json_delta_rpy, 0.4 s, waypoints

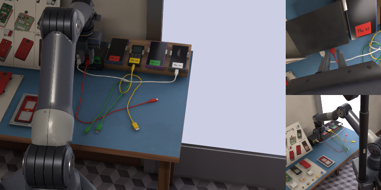R 511 395 69, 1 1 -100, 57 -82 0, 22. Base. Camera -308 -680 1193, 52 50 -70, 70 -71 1

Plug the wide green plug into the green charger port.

{"arm": {"position": {"x": -29.0, "y": -42.6, "z": 13.5}, "rotation": {"roll": -0.5, "pitch": 0.4, "yaw": -33.6}, "grip": 0.27}, "base": {"forward": 0.2, "left": 0.1, "turn_left": 0.0}}
